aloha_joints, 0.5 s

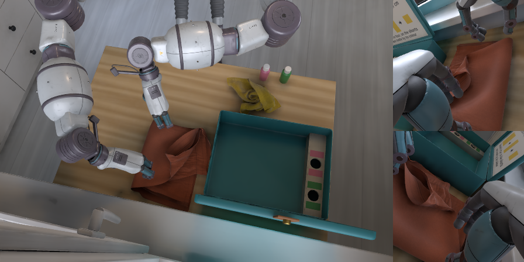R joints 111 29 -90 46 122 -66 -71, 946 -208 866, 1 0 -100, 22 97 0, 46, tips 21 25 153, 30 91 155, 6 91 154. L joints 104 11 -85 93 38 -102 102, 755 -138 872, 1 -1 -100, -90 -43 -1, 46, tips 21 -25 153, 30 -91 154, 6 -91 154. Torso joints 408. Camera 1217 38 1873, -37 -4 -93, 0 100 -4
[1.812, 0.184, -1.487, 1.622, 0.662, -1.777, 1.788, 0.39, 0.021, -0.025, 0.153, 0.030, -0.091, 0.154, 0.006, -0.091, 0.154, 1.945, 0.511, -1.566, 0.796, 2.134, -1.153, -1.235, 0.39, 0.021, 0.025, 0.153, 0.030, 0.091, 0.155, 0.006, 0.091, 0.154, 0.408]

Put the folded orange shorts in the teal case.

[1.836, 0.065, -1.535, 1.462, 0.759, -1.924, 2.093, 0.39, 0.022, -0.025, 0.153, 0.030, -0.091, 0.154, 0.006, -0.091, 0.154, 1.930, 0.484, -1.558, 0.729, 2.140, -1.166, -1.277, 0.39, 0.021, 0.025, 0.153, 0.030, 0.091, 0.155, 0.006, 0.092, 0.154, 0.408]
